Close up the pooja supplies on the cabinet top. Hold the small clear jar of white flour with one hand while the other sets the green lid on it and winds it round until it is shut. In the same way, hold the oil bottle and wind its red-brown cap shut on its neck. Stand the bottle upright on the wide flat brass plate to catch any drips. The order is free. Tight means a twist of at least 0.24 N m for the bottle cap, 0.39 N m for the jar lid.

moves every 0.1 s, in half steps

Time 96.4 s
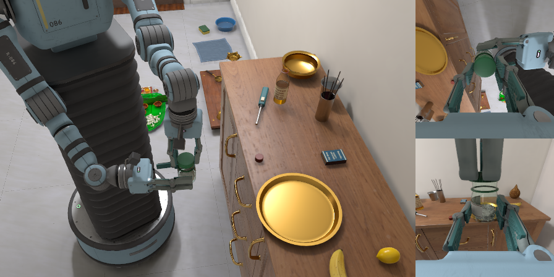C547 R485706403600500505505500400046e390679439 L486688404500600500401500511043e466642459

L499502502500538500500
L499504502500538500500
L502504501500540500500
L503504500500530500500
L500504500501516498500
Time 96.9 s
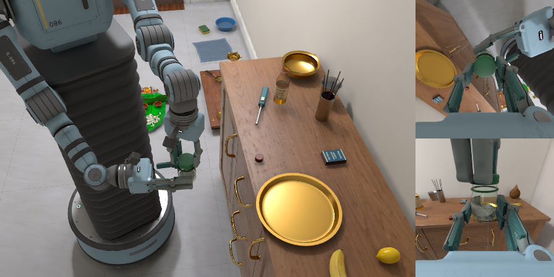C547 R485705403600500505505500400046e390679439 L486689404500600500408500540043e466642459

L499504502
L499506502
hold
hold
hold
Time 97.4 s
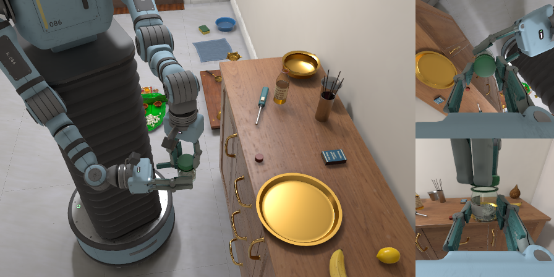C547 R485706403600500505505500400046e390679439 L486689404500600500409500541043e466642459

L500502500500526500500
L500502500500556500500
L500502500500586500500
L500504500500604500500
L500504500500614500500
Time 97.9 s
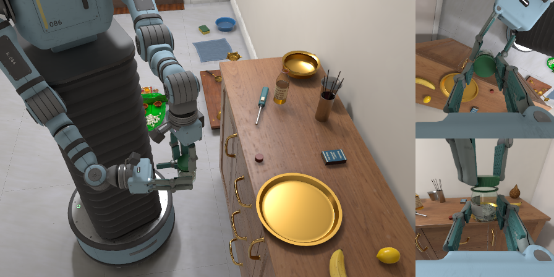C547 R485706403600501505505500400046e390679439 L486690403500600500452500588043e466642459

L500502500500618500500
L500502500500618500500
L500502500500614500500
L500504500500614500500
L498504499500618500500
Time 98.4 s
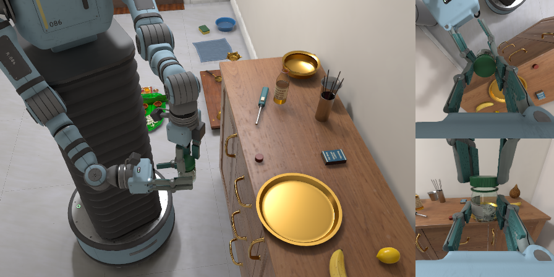C547 R485706403600501505505501400046e390679439 L486690403499600500551500586043e466641459

L498502499501618498500
L497502500498616499500
L497502500498618499500
L497504500500616500500
L497504500501618498500
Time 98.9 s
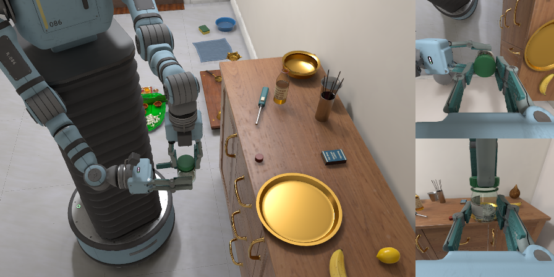C547 R485706403600500505505501400046e390679439 L486690403499600500600501499043e466641459

L497504500500618500500
L497504500500616500500
L497504500500616500500
L497502503498618499500
L497502503498616499500
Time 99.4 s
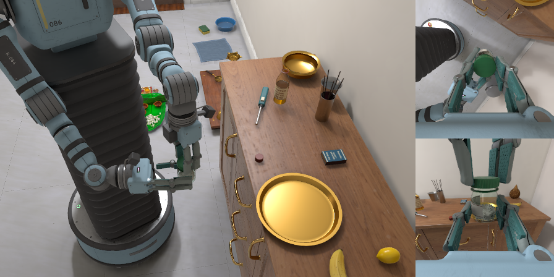C547 R485706403600500505505500400046e390679439 L486690403500600500550500413043e465642459

L497504503500618500500
L499504502500612500500
L499504502500602500500
L499504502500584500500
L499504502500564500500
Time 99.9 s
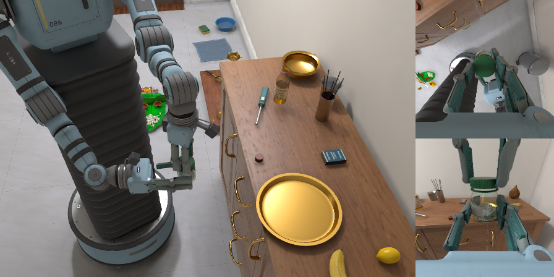C547 R485706403600500505505500400046e390679440 L486690403500600500465500406043e465642459

L499502502500544500500
L499502502500524500500
hold
hold
R499498502501496498530
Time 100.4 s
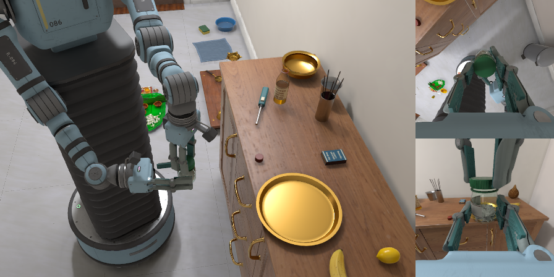C547 R485706403600500504504500400046e390680440 L486690403500600500453500412043e465643459

hold
hold
hold
hold
hold
hold
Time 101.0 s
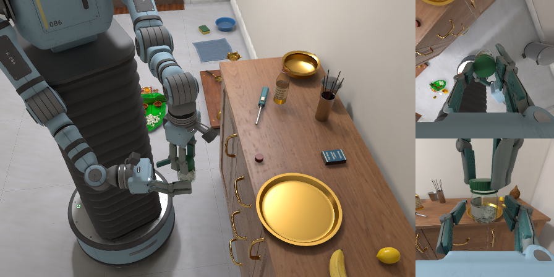C547 R485706403600500505505500400076e391679439 L486690404500600500452500412043e465643459

R493500499
R487500500 L503500503
R477500499 L514502511
R467500499 L526506522
R460500498 L543518536
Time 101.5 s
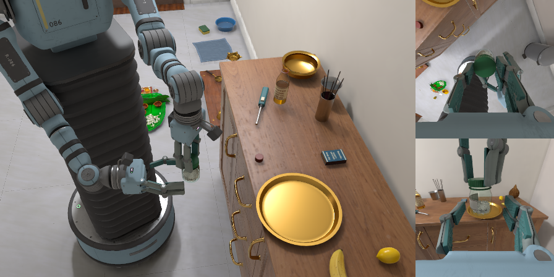C547 R479706403600500505505500400076e387682442 L489691406500600499452499412043e467646461

R459498500 L557532547501498498500
R464498499 L565546559
R474500500 L568556569501496498500
R487500500 L563562575
R494498501 L560562578
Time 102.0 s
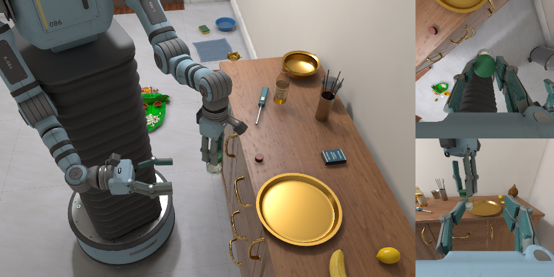C547 R473706402600500505505500400076e381687445 L506705423500600499454499411043e475660471

L557560585502498501500
L553556587
L549554592
L545550596
L538544601
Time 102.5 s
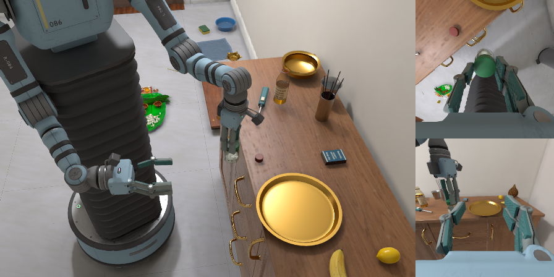C547 R473706402600500505505500400076e380687445 L519719446500600499454499411043e483674491

L535538606
L530530608
L525524611
L518516613503502500500
L513508614503504500500
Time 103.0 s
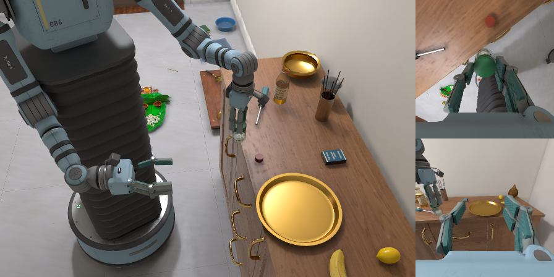C547 R473706403600500506506500400076e380687445 L526725475501600499453500412043e489680518

L512502618502504501500
L510498617502504501500
L513500614
L515508611500502503500
L521520597
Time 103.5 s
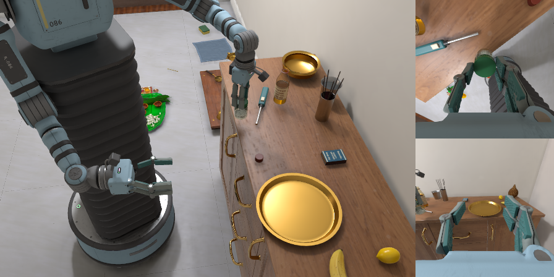C547 R473705403600500506506500400076e380687445 L530727504500600499450499413043e497668552

L525530580502500501500
L522538555
L516540531
L507534514501498498500
L500524503
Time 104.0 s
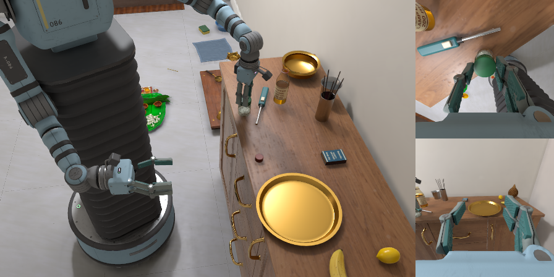C547 R473706403600500505505500400076e380687445 L534736514499600500451500413043e496663559

L498514499
L498508499
hold
hold
hold
L500500500
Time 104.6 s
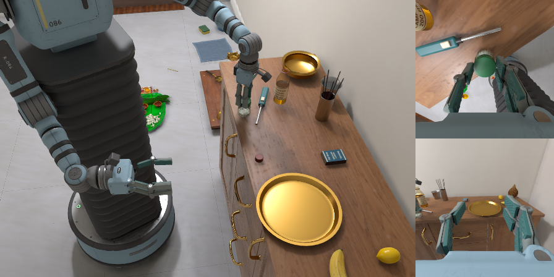C547 R472705403600500505505500400076e380687445 L534737514500600500451500413043e496665558

hold
R500500500
hold
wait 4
L500500500500500500531
hold
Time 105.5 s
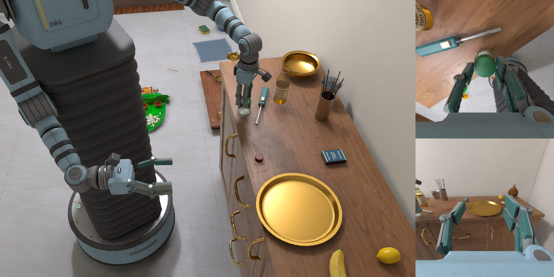C547 R473706403600500505505500400076e380687445 L534737514500600500451500413044e496665558

hold
hold
hold
hold
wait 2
R502498501 L500494500
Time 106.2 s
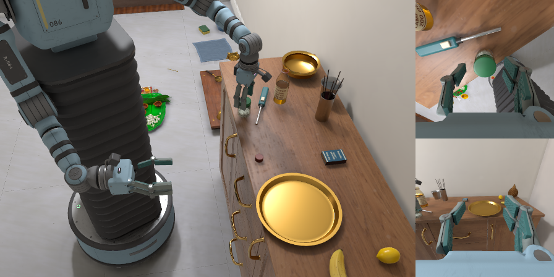C547 R473706403600500505505500400076e380687445 L534737514500600500451500413074e496665558

R506496502 L500486500
R512492502 L501474498500494500500
R516490503500498500500 L504466498498484499497
R519488505 L510464498500470497500
R521486507 L515466494500456497500
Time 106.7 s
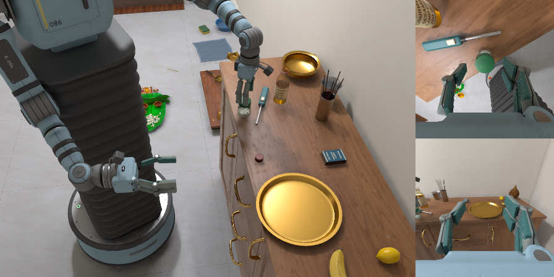C547 R476704403600500506506500400076e383686445 L535730514501600500461500408071e498659560

R521486507 L519474492498442496500
R515490504 L521480494497436495500
R509494502 L522482495497432495500
L522482495497432495497
L522482495498432493500
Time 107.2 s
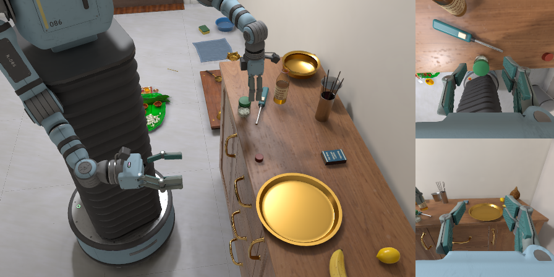C547 R479701404600500506506500400076e385685445 L540725512506600499517498401071e501657559

R500500500500498500500 L522482495498430493497
L521482497495430493500
L521482497495430493500
L520480498495432493500
L520478498495432493497
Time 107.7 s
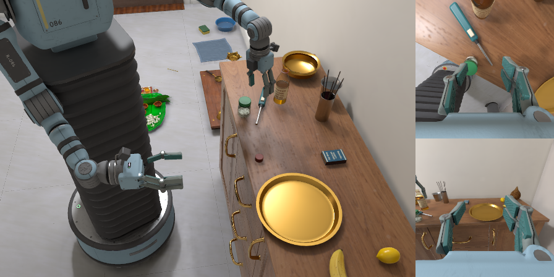C547 R479701404600500507507500400076e385685445 L546720511511599501571493430068e502656557

L520478498494432492500
L520478498494432492500
L518478500492432494500
L518478500492430494500
L517478501494430492500
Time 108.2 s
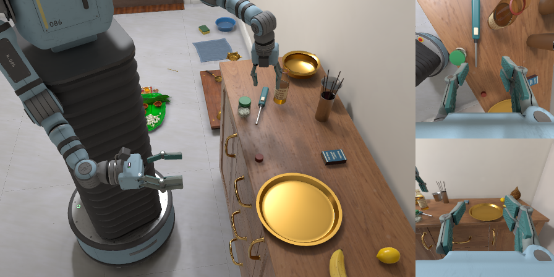C547 R479701404600500507507500400076e385685445 L551714511516599503598485486065e504655555

L517478501492432491497
L517478504492432491500
L516476506492432491496
L515478507492432491500
L515478507490432490500
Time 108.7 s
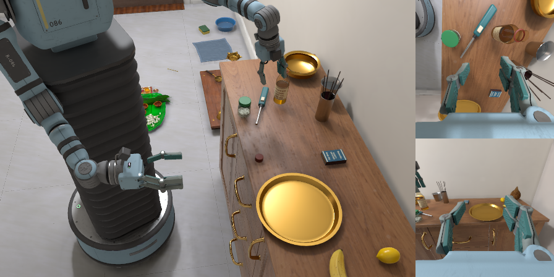C547 R479701404600500507507500400076e385685445 L556708512520598507587479545061e505654554

L514480511490432490500
L514482514492432488500
L514488517492434488500
L513490519492434488497
L513492519492432488500
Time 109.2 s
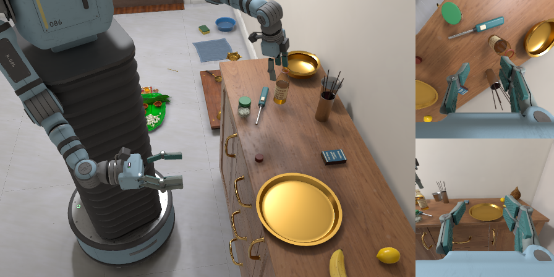C547 R479701404600500507507500400076e385685445 L559704516524596513542478588060e506652554

L512494520490432487496
L511496522491432485500
L509494523491432485500
L509494523491434485500
L509496523491434485500
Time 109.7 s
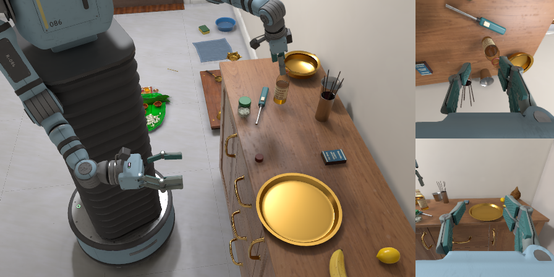C547 R479701404600500507507500400076e385685445 L563703521526595520481485597056e506651553

L508496522491434485500
L508496522491434482497
L506494521493442484500
L503496518493452486500
L503496513496468492500
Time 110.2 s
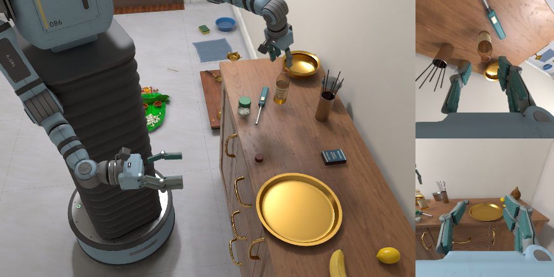C547 R479702404600500507507500400076e385685445 L565702527526593527432498574053e506651553

L502498507497480495500
hold
L499500502500498500500
hold
hold
L502508501
